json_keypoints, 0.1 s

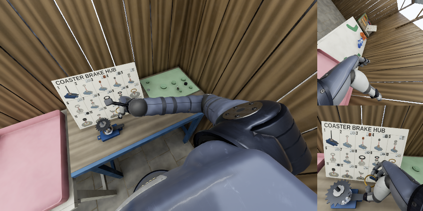R 504 -76 994, 25 47 -85, 89 -45 1, 22, tips 16 21 107, 17 72 108, 7 44 66, -10 41 60, -22 40 54. L 476 444 1339, 100 1 7, -2 -92 40, 96, tips 15 12 123, 21 -106 124, 4 -106 125, -13 -107 122, -28 -104 102. Base. Head -36 55. Camera 109 -43 1518, 47 -34 -82, -59 -80 0
{"right": {"points": [474.2, -132.1, 1096.1, 485.2, -66.5, 994.1, 522.7, -85.5, 994.5], "thumb": [16.3, 20.7, 106.9], "index": [16.5, 71.8, 108.3], "middle": [6.5, 43.8, 66.5], "ring": [-10.3, 41.2, 59.6], "little": [-22.0, 40.0, 54.1]}, "left": {"points": [356.7, 442.5, 1330.3, 475.2, 390.3, 1361.7, 477.6, 496.7, 1315.5], "thumb": [15.0, 12.0, 123.1], "index": [21.1, -105.7, 124.2], "middle": [4.0, -106.2, 125.3], "ring": [-12.6, -106.9, 121.5], "little": [-28.2, -104.4, 102.2]}, "base": [0.0, 0.0, 0.000], "head": [-0.636, 0.953]}

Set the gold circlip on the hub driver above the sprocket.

{"right": {"points": [472.2, -83.0, 1104.0, 485.4, -19.7, 1002.0, 510.5, -30.3, 1002.3], "thumb": [15.5, 22.6, 106.0], "index": [17.4, 67.1, 106.6], "middle": [6.5, 43.8, 66.0], "ring": [-10.4, 41.6, 59.1], "little": [-21.3, 40.5, 53.7]}, "left": {"points": [356.7, 442.7, 1330.2, 475.2, 390.4, 1361.6, 477.6, 496.8, 1315.4]}, "base": [-0.1, -0.1, 0.000], "head": [-0.634, 0.954]}
